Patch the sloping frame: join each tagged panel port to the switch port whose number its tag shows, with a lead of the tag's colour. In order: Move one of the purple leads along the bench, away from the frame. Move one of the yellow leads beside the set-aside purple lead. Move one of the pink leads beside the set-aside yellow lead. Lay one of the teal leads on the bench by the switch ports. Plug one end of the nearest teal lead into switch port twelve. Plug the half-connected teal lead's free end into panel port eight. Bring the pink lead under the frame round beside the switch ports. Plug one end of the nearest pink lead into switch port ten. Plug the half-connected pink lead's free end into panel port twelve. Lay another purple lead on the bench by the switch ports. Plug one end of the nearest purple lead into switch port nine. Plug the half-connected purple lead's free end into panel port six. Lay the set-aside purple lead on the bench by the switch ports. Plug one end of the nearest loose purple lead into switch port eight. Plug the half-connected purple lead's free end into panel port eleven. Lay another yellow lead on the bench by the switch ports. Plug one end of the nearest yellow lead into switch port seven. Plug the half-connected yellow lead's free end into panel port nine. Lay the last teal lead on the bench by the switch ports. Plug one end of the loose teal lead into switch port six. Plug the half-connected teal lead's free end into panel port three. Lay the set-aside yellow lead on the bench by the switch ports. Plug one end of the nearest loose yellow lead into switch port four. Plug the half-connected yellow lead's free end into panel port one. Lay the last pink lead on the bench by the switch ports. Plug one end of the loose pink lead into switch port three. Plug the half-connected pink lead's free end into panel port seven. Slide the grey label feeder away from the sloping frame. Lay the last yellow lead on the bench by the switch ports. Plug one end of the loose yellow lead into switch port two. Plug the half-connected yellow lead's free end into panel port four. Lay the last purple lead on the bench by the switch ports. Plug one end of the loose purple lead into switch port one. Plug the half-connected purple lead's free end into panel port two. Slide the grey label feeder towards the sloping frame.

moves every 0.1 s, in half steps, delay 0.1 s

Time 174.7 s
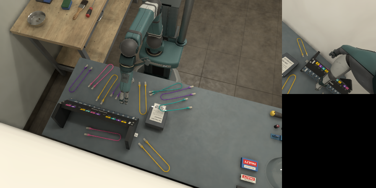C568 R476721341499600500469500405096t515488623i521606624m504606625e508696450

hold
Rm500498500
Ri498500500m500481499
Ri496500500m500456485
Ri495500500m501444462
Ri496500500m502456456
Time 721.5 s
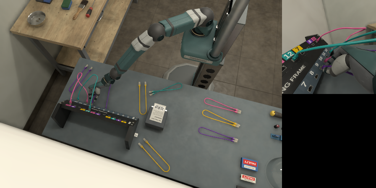C568 R407794359473557423405499532001t514533625i516554626m506544568e513716427

R500500491500500500500
R498504492t501508498i501492497
R499506489t501509498i501491497m500500499
R499506489500498500500
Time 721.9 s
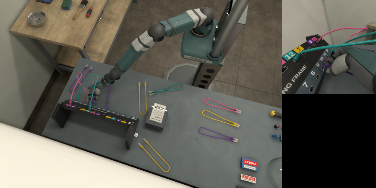C568 R407794358473557422405499532000t514534625i516554626m507544567e513717426

R499506489
hold
hold
Rm500500501
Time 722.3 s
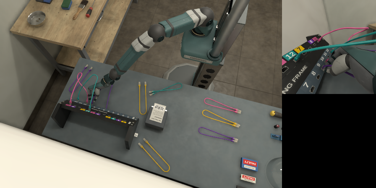C568 R407794358473557422405499532000t514535625i516555626m507544566e513718426

hold
hold
R498506492
hold
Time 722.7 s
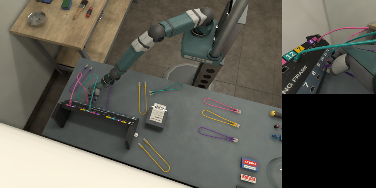C568 R407794358473557422405499532000t514535625i516555626m507544567e513718426

R497506493m500500501
hold
R497504495
hold
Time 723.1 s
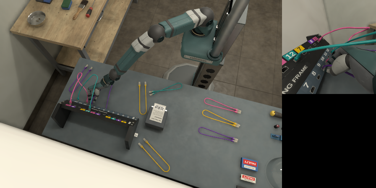C568 R406794357473557422405499532000t514535625i516555626m507544567e512719426

hold
hold
hold
R497506495
hold
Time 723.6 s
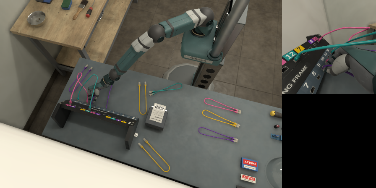C568 R406794357473557422405499532000t514535625i516554626m507544568e512719426

hold
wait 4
R497506495
R497508495
hold
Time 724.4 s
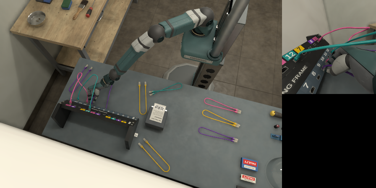C568 R406794357473557422405499532000t514535625i516554626m507544568e512719426

hold
hold
hold
R499502498500500500500
R499500503
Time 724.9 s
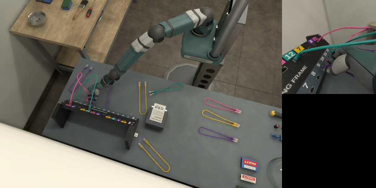C568 R406794357473557422405499532000t514535625i516554626m507544568e512719426

R499498503
R501498502
hold
Rt502509498i502490497
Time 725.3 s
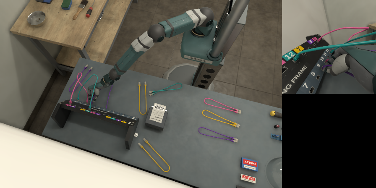C568 R406794358473557423405499532000t514535625i516554626m507544568e512718426

Rt502509497
R500500500t502505498i501495498m500499501
Rt501497499i499505499m500499504
Rt501492500i498513500m500500506
Rt501492500i498514499
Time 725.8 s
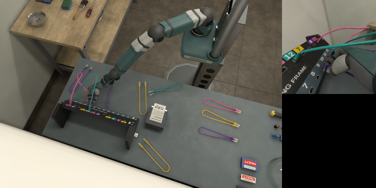C568 R406794358473557423405499532000t514535624i517554626m507544568e512718426

Rt501493500i499511500
Rt501497500m499500503
Ri500506501
R499498503i499507501
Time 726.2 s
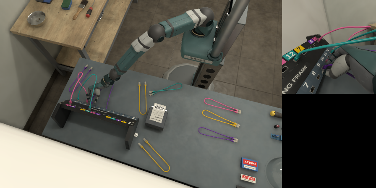C568 R406794358473557422405499532012t515527624i515563625m506544574e512718426

R501486502
R504472503i499508501
R507456506m500499500
R512450507
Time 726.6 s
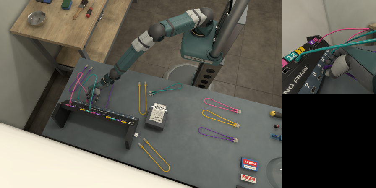C568 R407792358473557422405499532014t515526624i515567625m506544576e513715426

R514456507i500498500m500499499
R513466505i500496500m500500499
R507480501
hold
